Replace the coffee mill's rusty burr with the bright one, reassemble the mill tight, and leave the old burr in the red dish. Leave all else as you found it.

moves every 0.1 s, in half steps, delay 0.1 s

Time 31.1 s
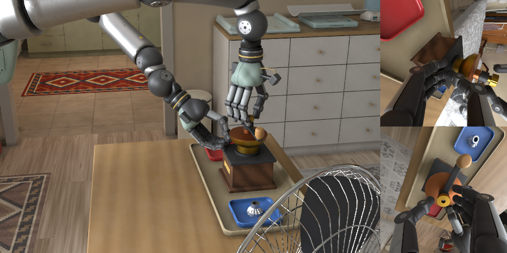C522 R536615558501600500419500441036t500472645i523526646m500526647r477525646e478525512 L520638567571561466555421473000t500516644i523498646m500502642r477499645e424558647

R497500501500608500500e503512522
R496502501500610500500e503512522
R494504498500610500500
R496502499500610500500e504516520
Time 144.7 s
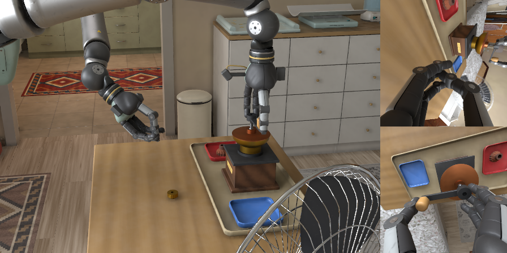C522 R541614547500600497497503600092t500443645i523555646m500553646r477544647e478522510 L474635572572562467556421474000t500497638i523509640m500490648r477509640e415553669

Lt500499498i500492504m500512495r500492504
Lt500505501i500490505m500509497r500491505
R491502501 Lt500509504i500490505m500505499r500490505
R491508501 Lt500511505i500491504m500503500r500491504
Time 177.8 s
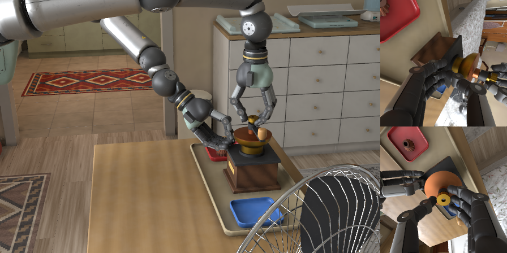C522 R539616556500600500594500466029t500476645i523518646m500523647r477518646e479527513 L523638566571561464554421472000t500512642i523497646m500499644r477497646e425558645

Ri500504501
Ri500502500 Lm500490503
R496502501499496502500
R496502501499474502500i500501500
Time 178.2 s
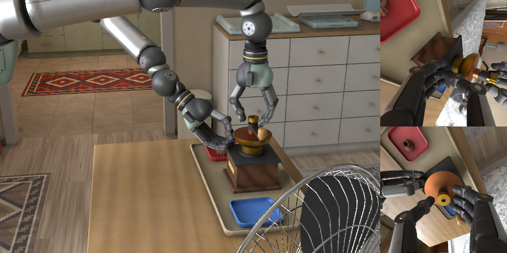C522 R539616556500600500594500466036t500472645i523525647m500526647r477525647e479527513 L523638566571561464554421472000t500513642i523497646m500500644r477497646e425558645

R494502500500446500500
R494502500500418500500
R496502499500400500500e499492529
R497502501500394500500
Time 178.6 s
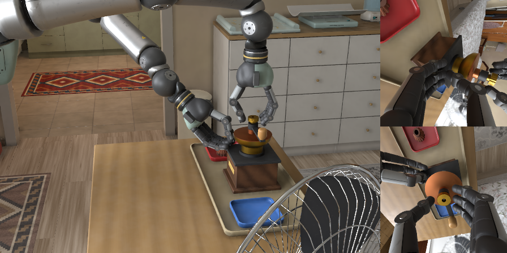C522 R539616556500600500600500504036t500472645i523525646m500526647r477526647e479526514 L523638566571561464554421472000t500513642i523497646m500500644r477497646e425558645

R496500501500392500500
R494502498500390500500
R496502499500392500500e502508524
R496502501500390500500
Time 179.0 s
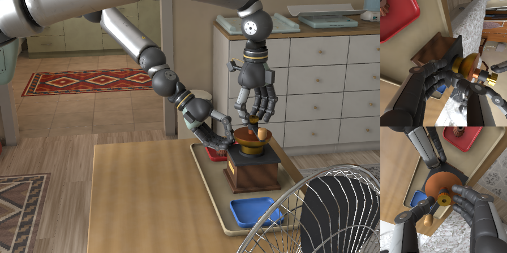C522 R539616556500600500566500575036t500472645i523525646m500526647r477526647e478521515 L523638566571561464554421472000t500513642i523497646m500500644r477497646e425558645

R494504500500390500500e505516523
R496504501498392499500e505522523
R496504499498392499500e505520523
R496502499499390502500e504518525
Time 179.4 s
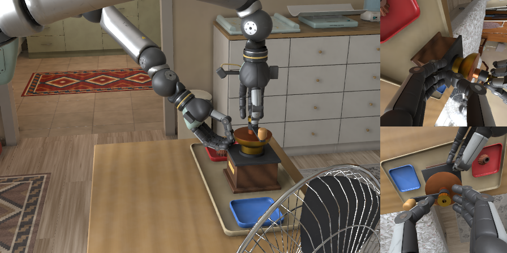C522 R539616557500600500489500599036t500472645i523525646m500526647r477526647e477520515 L523638566571561464554421472000t500513642i523497646m500500644r477497646e425558645

R496502499499390502500e505520523
R496504501500390500500
R494504500500388500500e504518518
R496500501500392500500e506524519
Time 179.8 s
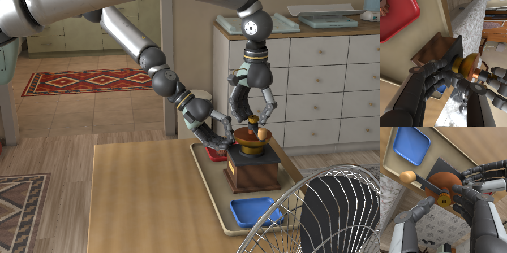C522 R539616556500600500419500558036t500472645i523525646m500526647r477526647e477520516 L523638566571561464554421472000t500513642i523497646m500500644r477497646e425558645

R496502499499390502500e505522523
R494502498499390502500e503514522
R494502500500390500500e504514520
R496502501500390500500e504520518
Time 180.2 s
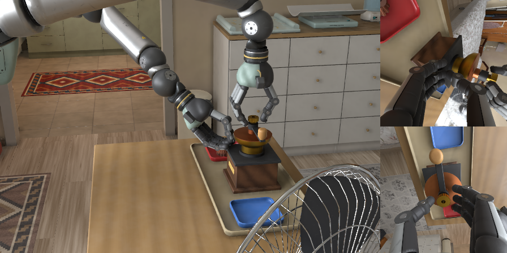C522 R539616557499600500402499480036t500472645i523525646m500526647r477526647e477520516 L523638566571561464554421472000t500513642i523497646m500500644r477497646e425558645

R496504499500390500500e506522521
R496504499500392500500e505518523
R496502501500392500500e504516520
R494502500500390500500e506520521
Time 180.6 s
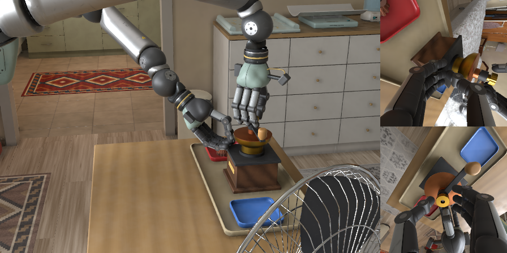C522 R539616556500600500449500414036t500472645i523525646m500526647r477526647e477521515 L523638566571561464554421472000t500513642i523497646m500500644r477497646e425558645

R494502500500392500500e506520521
R496502501500390500500
R496502501500392500500t500502500i500499500m500498500r500498500
R496502499500408500500t500505500i500495500m500495500r500495500
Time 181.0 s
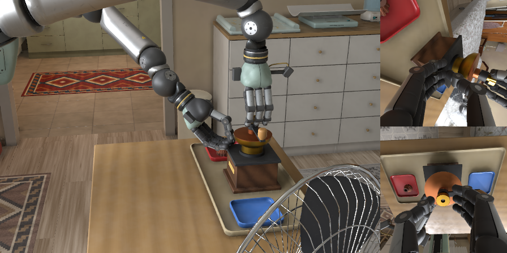C522 R539616557500600500528500404036t500472645i523525646m500526647r477526647e477520515 L523638566571561464554421472000t500513642i523497646m500500644r477497646e425558645

R496500499500432500500t500505500m500495500
R496502501500462500500t500505500i500495500m500495500r500495500
R497502501i500499500m500498500r500499500
Rt500506498i500498499m500497499r500497499
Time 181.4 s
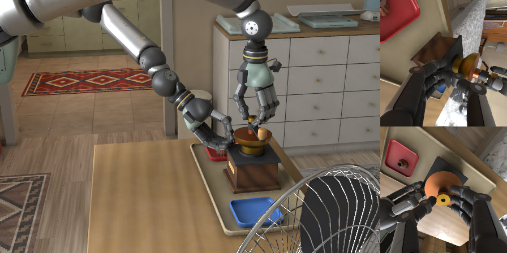C522 R539616557500600500573500432027t500477645i523521646m500522647r477521647e476516517 L523638566571561464554421472000t500513643i523497646m500500644r477497646e425558645

Rt500509497i500497499m500496499r500496499
hold
Ri500497500m500495499
R497502497500504500500r500498500
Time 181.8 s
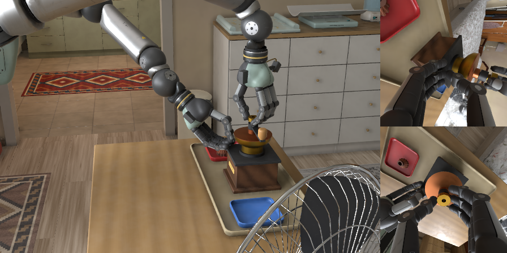C522 R538616557500600500573500432024t500479644i523518646m500521647r477517646e476517517 L523638566571561464554421472000t500513643i523497646m500500644r477497646e425558645

R497502497500528500500i500498500m500494499
R499502497498556499500t500508498
R499502497500582500500r500499500
R497502497500600500500i500499500
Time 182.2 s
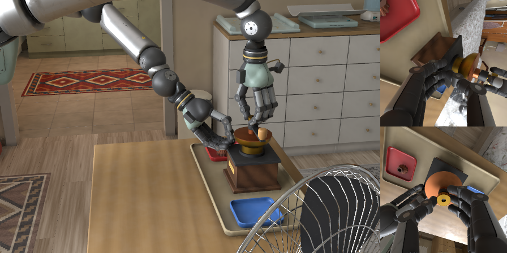C522 R539616557500600500558500418022t500479644i523516646m500520647r477516646e477518516 L523638566571561464554421472000t500513643i523497646m500500644r477497646e425558645

R495504496500612500500t500508498r500499500
R495504496500614500500i500499500
R495504496499610502500m500494498r500499499
R496504494499614502500i500499500
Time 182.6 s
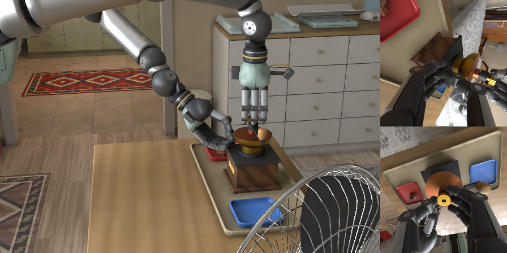C522 R539616557500600500484500401022t500480645i523515646m500520647r477515646e478523514 L523638566571561464554421472000t500513643i523497646m500500644r477497646e425558645

R494504494500612500500r500499500e507530517
R494504494500612500500e504516520
R493504496497610501500e501510528
R493504496497612501500t500508497e503516528
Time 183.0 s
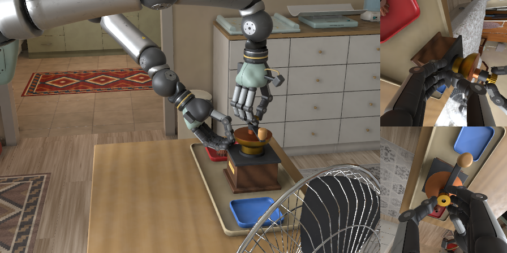C522 R539616557500600500416500446022t500480645i523515646m500519647r477514645e479526514 L523638566571561464554421472000t500513643i523497646m500500644r477497646e425558645

R493504496500612500500e504516520
R493504496500612500500e504518520
R493504496500610500500e504518520
R493504496499614502500m500493498e502514524
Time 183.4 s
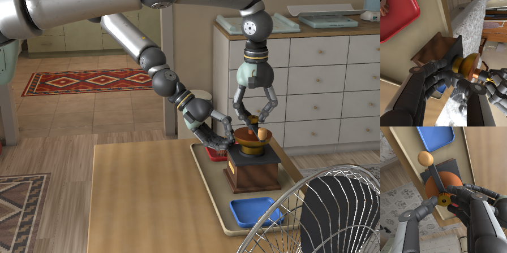C522 R539616557500600500403500525022t500481644i523514646m500520647r477514645e479526514 L523638566571561464554421472000t500513643i523497646m500500644r477497646e425558645

R492502497499614502500m500492498e502514524
R492502497498610499500e503516522
R492504497500610500500e504518520
R492502499500610500500e504514527
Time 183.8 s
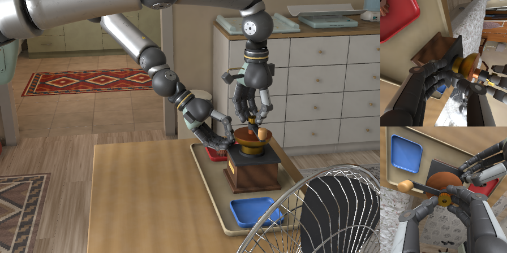C522 R539616556500600500454500589022t500481644i523514646m500521647r477514645e479526514 L523638566571561464554421472000t500513643i523497646m500500644r477498646e425558645

R494502500500610500500e502512524
R494504500500610500500e503516522
R494504500500612500500e503516522
R494502498500610500500e504512527
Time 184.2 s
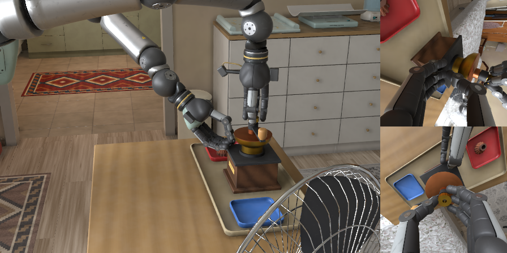C522 R539616556500600500535500594021t500482644i523514646m500521647r477514645e479526514 L523638566571561464554421472000t500513643i523497646m500500644r477498646e425558645

R496502499500608500500e504514527
R496504499500610500500e504518525
R496504499500612500500e503516522
R496504499500606500500
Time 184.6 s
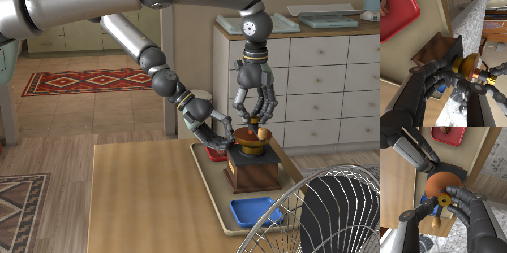C522 R539616557500600500593500537021t500481644i523514646m500521647r477514645e479526514 L523638566571561464554421472000t500513643i523497646m500500644r477498646e425558645

R496502499498592499500
R494504498499570502500t500505499m500493498 Lt500497500
R494504498500538500500t500502500m500498500
R495504496500514500500t500500499m500501500
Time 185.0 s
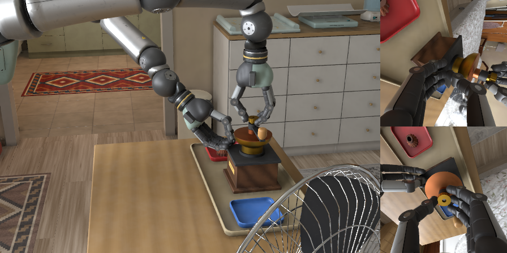C522 R539616557500600500596500472021t500481644i523514646m500520647r477514645e479528514 L523638566571561464554421472000t500513643i523497646m500500643r477498646e425558645

Rt500500499i500501500r500501500
Rt500500499i500502500m500502500r500502500
Rt500499500
Rt500498500i500504500m500504500r500504500
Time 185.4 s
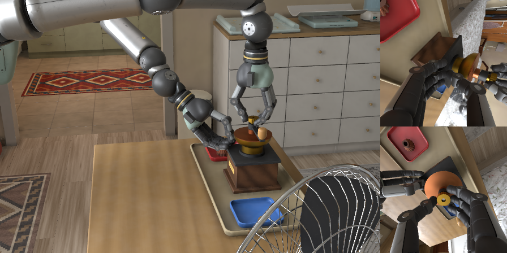C522 R539616556500600500594500466025t500479644i523516646m500522647r477515646e479529513 L523638566571561464554421472000t500513643i523497646m500500643r477498646e425558645

Rt500493500i500508500m500506499r500509500
Rt500492501i500509501m500504500r500509501
Rt500494501m500502500r500507501
Rt500498500r500504501
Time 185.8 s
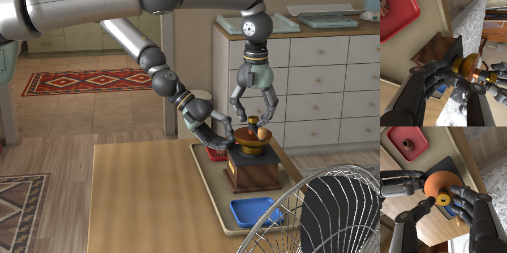C522 R539616556500600500594500466036t500473645i523523646m500526647r477523646e479529513 L523638566571561464554421472000t500513643i523497646m500500643r477498646e425558645

hold
R494502500500496500500i500501500
R494502500500474500500r500501500e501502528
R496502501500446500500
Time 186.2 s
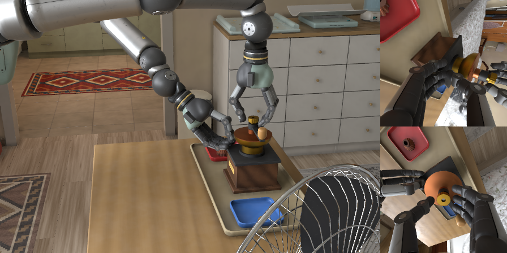C522 R539616556500600500595500470037t500472645i523525646m500527647r477525647e479529513 L523638566571561464554421472000t500513643i523497646m500500643r477498646e425558645

R496500501500418500500
R496502501500400500500
R496502501500392500500e499490529
R496500501500392500500
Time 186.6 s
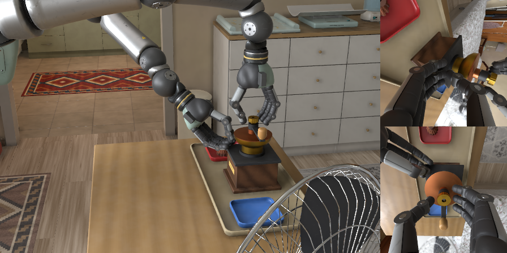C522 R539616556500600500594500534037t500472645i523526646m500527647r477526647e479525514 L523638566571561464554421472000t500513643i523497646m500500643r477498646e425558645

R496500501500392500500
R496502499497390501500e501510528
R496502499498390499500
R494504500499390502500e504520520
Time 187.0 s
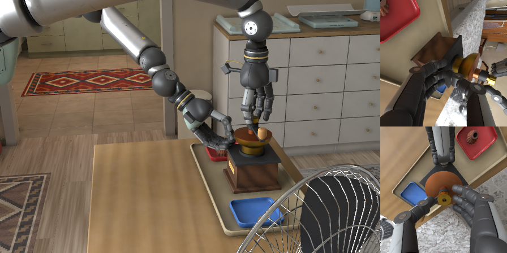C522 R539616556500600499539500592037t500472645i523526646m500527647r477526647e478521515 L523638566571561464554421472000t500513643i523497646m500500643r477498646e425558645

R494502500499392502500
R494504498499390502500e505520523
R496502501500392500500
R496504499500390500500e504518518
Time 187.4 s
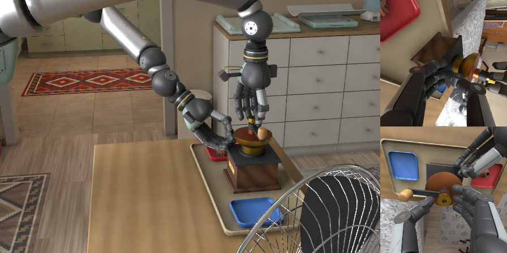C522 R539616556500600500458500591037t500472645i523526646m500527647r477526647e477520516 L523638566571561464554421472000t500513643i523497646m500500643r477498646e425558645

R496502501500390500500e506522521
R496502499500392500500e506522521
R494502500499392502500e505522523
R494502500499390502500
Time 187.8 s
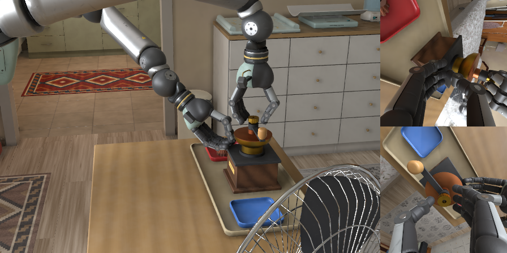C522 R539616556500600500405500531037t500472645i523526646m500527647r477526647e477521515 L523638566571561464554421472000t500513643i523497646m500500643r477498646e425558645

R494504500500390500500e504514520
R496502499500390500500e504520518
R496502499500390500500e506522521
R496502501500392500500e504518520
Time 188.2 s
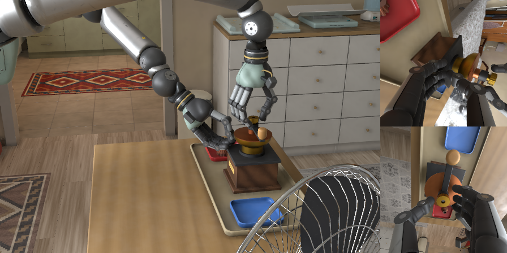C522 R539616556500600500413500451037t500472645i523526646m500527647r477526647e477521515 L523638566571561464554421472000t500513643i523497646m500500643r477498646e425558645

R494504500500390500500e504518518
R494502500500392500500e506520521
R496502499500392500500e505518523
R496502499500390500500e505518523
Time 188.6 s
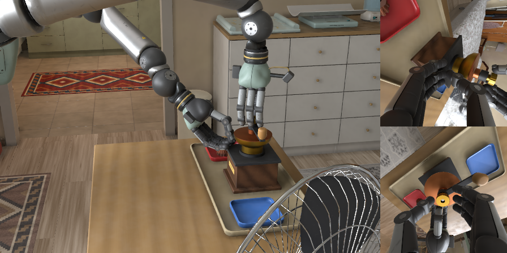C522 R539616556500600500478500403037t500472645i523526646m500527647r477526647e478521515 L523638566571561464554421472000t500513643i523497646m500500643r477498646e425558645

R496502501500390500500e504516520
R494502500500396500500t500501500i500499500m500498500r500498500
R496502501498412499500t500504500i500495500m500494500r500495500
R496502501498432499500
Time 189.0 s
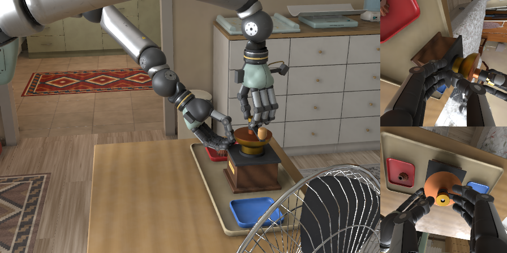C522 R539616556500600500555500416035t500472645i523525646m500526647r477525647e477520515 L523638566571561464554421472000t500513643i523497646m500500643r477498646e425558645

R496502501500462500500t500504500i500495500m500494500r500495500
Rt500504500
Rt500501500i500499500m500499500r500499500
R496502499499500502500t500504499i500499499m500497499r500498499
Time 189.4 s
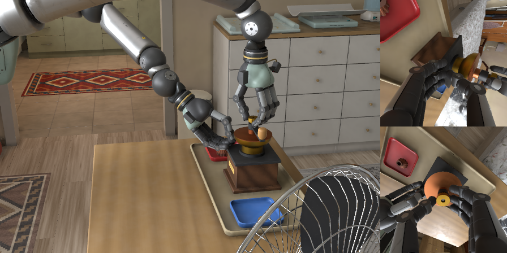C522 R539616556500600500573500432026t500476645i523520646m500520647r477520647e477518516 L523638566571561464554421472000t500513643i523497646m500500643r477498646e425558645

Rt500507498i500497499m500496498r500497499
Rt500508498m500495498r500497499
Rt500508498i500497500r500497500
Ri500497500m500495499
Rt500512496i500495499m500491498r500495499
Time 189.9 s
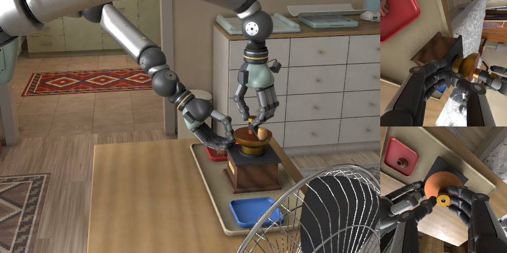C522 R539616557500600499573500432024t500478644i523517646m500520646r477517646e477518517 L523638566571561464554421472000t500513643i523497646m500500643r477498646e425558645

Rt500519492i500493497m500488496r500492497
R496502499500516500500i500493497m500487496
R497502497501540498500t500519492i500494498m500486495r500494498
R499502497501566498500m500485495
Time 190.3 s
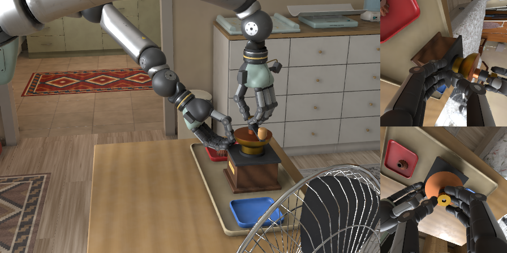C522 R538616557500600500567500426022t500480644i523510643m500520647r477510643e477518517 L523638566571561464554421472000t500513643i523497646m500500643r477498646e425558645

R497502497500588500500t500518493m500484495
R497502495500602500500
R497502495500608500500
R496502494499606502500
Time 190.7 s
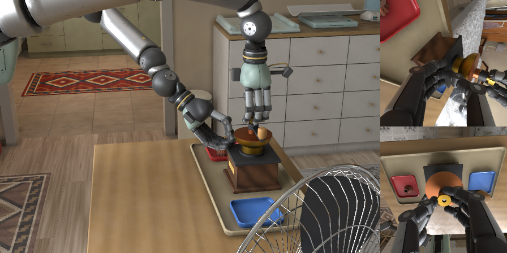C522 R539616557501600500508500400022t500481644i523507643m500520647r477507643e478522515 L523638566571561464554421472000t500513643i523497646m500500643r477498646e425558645

R496502494499608502500m500483494
R494502494500608500500e505526516
R494502494500608500500t500518493i500499500r500499500e502516513
R494502494500606500500e504518520
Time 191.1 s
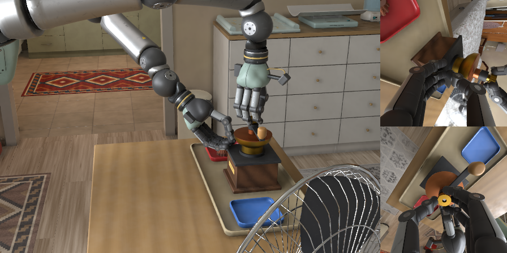C522 R539616557500600500434500425022t500481644i523507643m500520647r477507643e479526514 L523638566571561464554421472000t500513643i523497646m500500643r477498646e425558645

R492502493500608500500e504514520
R492502493500608500500e504514520
R491502495500608500500e503512522
R491502495499608502500t500519492m500482494e502516524
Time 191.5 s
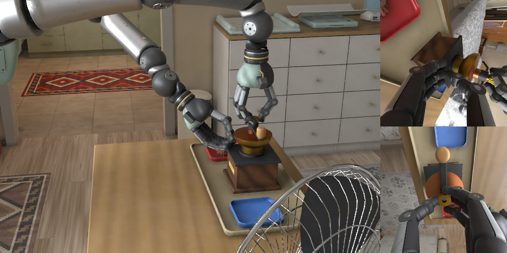C522 R539616557500600500400500494021t500481644i523507643m500520647r477506643e479526514 L523638566571561464554421472000t500514643i523497646m500500643r477498646e425558645

R491502497499608502500e502516524
R490502499500608500500i500499500m500481494r500499500e504516525
R490502499500606500500e504516520
R492502499500604500500e504518525
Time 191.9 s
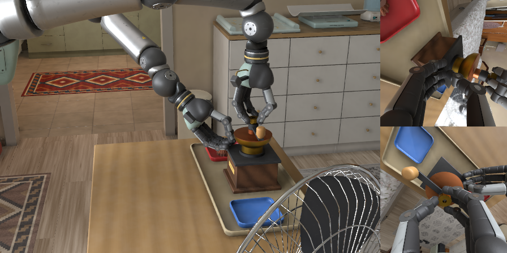C522 R539616556500600500426500568021t500482644i523506643m500521647r477506643e479526514 L523638566571561464554421472000t500514643i523497646m500500643r477498646e425558645

R492502499500608500500e504512527
R491502501500596500500t500517493m500479493e503514522
R493502502500576500500t500511496i500502501m500482494r500502501e504520525
R496502501500564500500t500508498i500504502m500483495r500504502e504514527
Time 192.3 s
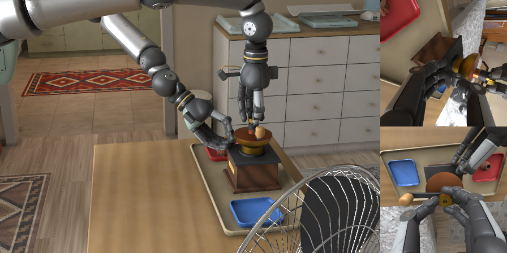C522 R539616556500600500491500600020t500483644i523506643m500521648r477505643e479526513 L523638566571561464554421472000t500514643i523497646m500500643r477498646e425558645

R495502503500560500500t500510496i500503501m500482494r500503501
R493502502500560500500t500512495i500501500r500501500
R492504499500560500500t500514494i500499499m500482494r500499499e504514527
R494504500500558500500t500516493i500498499r500498499e503510528
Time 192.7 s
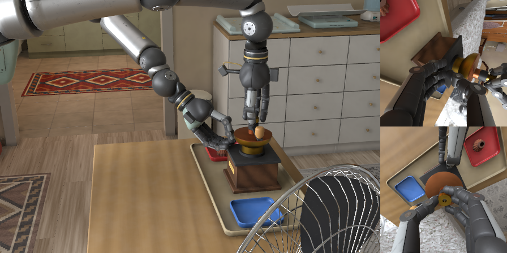C522 R539616556500600500536500593021t500482645i523508644m500521648r477508644e479527513 L523638566571561464554421472000t500514644i523497646m500500643r477498646e425558645

R496502501500560500500i500498500m500480494e502512524
R496504501500560500500m500480493r500498500
R496502501500560500500e505518529
R492502504499560502500e502512530
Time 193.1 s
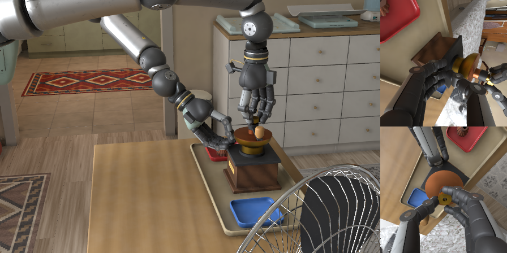C522 R539616556500600500572500569020t500483644i523506643m500521648r477506643e479526513 L523638566571561464554421472000t500514644i523497646m500500643r477498646e425558645

R492502506500558500500t500514494r500501500
R494502504500546500500
R496502501500524500500t500512496i500502501m500481494
hold
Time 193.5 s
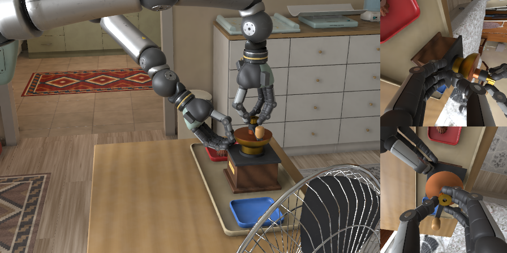C522 R539616556500600500592500539020t500483644i523506643m500521648r477506643e479527514 L523638566571561464554421472000t500514644i523497646m500500643r477498646e425558645

Rt500511496
Rm500482493
R496504501500514500500t500511496i500501500m500483494r500501501e503510528
R496504501500538500500
R496502501500554500500i500501500e502512524
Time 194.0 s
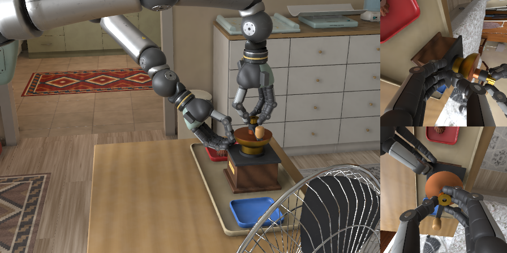C522 R539616556500600500594500535020t500482645i523507644m500520648r477507643e479526514 L523638566571561464554421472000t500514644i523497646m500500643r477498646e425558645

R496504501499558502500t500511496r500501500
R495502503500558500500
R494502504500558500500
R494504504500546500500
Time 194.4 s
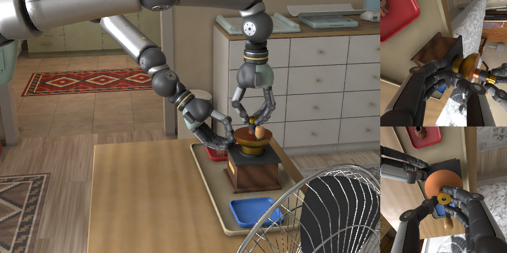C522 R539616556500600499600500494020t500482645i523508644m500519648r477508644e479527513 L523638566571561464554421472000t500514644i523497646m500500643r477498646e425558645

R497502503500522500500
Rt500513495r500499500
hold
hold
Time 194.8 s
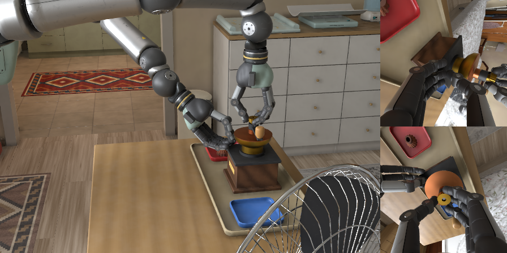C522 R539616556500600500597500474020t500481645i523507644m500519648r477508644e479528513 L523638566571561464554421472000t500514644i523497646m500500643r477498646e425558645

Rt500507498m500491497
Rt500499500i500499500m500499500r500501500
Ri500501500m500501500
R496504501r500502500
Rt500500499i500502500m500501500r500502500
Rt500499500i500502500m500501500r500503500
Rt500496500i500506501m500505500r500506501
Rt500491500i500514502m500507499r500513502
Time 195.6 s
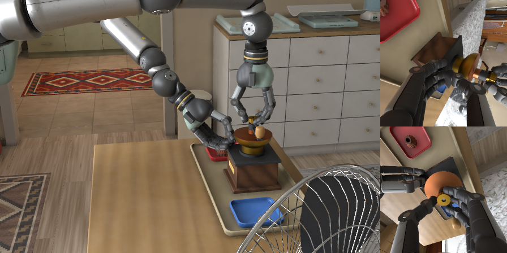C522 R539616556500600500597500474025t500479645i523509644m500521648r477510644e479528513 L523638566571561464554421472000t500514644i523497646m500500643r477498646e425558645

Rt500489499i500516502m500507499r500515502
Rt500494500i500513502m500504499r500513502
Rt500498500i500508501
hold
